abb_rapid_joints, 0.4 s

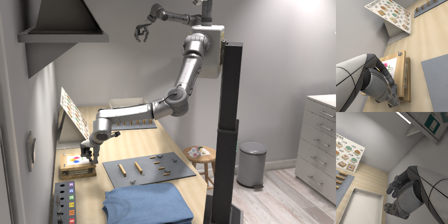R joints 52 95 -30 131 84 -71 46, 550 -365 552, 0 -1 -100, 99 17 0, 22, tips 15 32 134, 26 70 136, 7 70 135, -11 43 71. L joints -1 57 -1 75 92 -53 -57, 487 630 71, 5 -3 -100, -86 51 -6, 2, tips 17 -37 122, 19 -62 124, 7 -48 73, -11 -45 65. Torso joints 904. Base. Camera -171 1937 772, 21 -93 -30, -97 -23 2
T_ROB_R: MoveAbsJ [51.7,95.2,-30.4,130.7,83.5,-71.3,46.0], vmax, fine, tool0;
T_ROB_R: g_MoveTo 21.8;
T_ROB_R: Set_thumb [15.5,31.9,134.0];
T_ROB_R: Set_index [26.0,69.6,135.6];
T_ROB_R: Set_middle [7.1,70.1,135.2];
T_ROB_R: Set_ring [-11.1,43.4,71.4];
T_ROB_L: MoveAbsJ [-0.8,56.5,-1.4,74.8,91.8,-52.7,-57.2], vmax, fine, tool0;
T_ROB_L: g_MoveTo 1.6;
T_ROB_L: Set_thumb [17.4,-37.2,122.5];
T_ROB_L: Set_index [18.9,-62.2,124.5];
T_ROB_L: Set_middle [7.0,-47.7,72.9];
T_ROB_L: Set_ring [-11.0,-45.0,65.1];
Set_torso [904.1];
Set_base [0.0,0.0,0.0];

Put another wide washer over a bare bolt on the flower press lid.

T_ROB_R: g_MoveTo 21.7;
T_ROB_R: Set_thumb [15.2,31.2,134.6];
T_ROB_R: Set_index [26.0,69.7,135.6];
T_ROB_R: Set_middle [7.3,70.3,135.4];
T_ROB_R: Set_ring [-11.1,43.4,71.5];
T_ROB_L: MoveAbsJ [-0.6,56.3,-1.5,74.5,91.6,-52.6,-57.4], vmax, fine, tool0;
T_ROB_L: g_MoveTo 0.2;
T_ROB_L: Set_thumb [17.4,-38.2,121.6];
T_ROB_L: Set_index [19.4,-60.7,124.0];
T_ROB_L: Set_middle [7.0,-47.8,73.1];
T_ROB_L: Set_ring [-11.0,-45.0,65.2];
Set_base [0.0,-0.1,0.0];
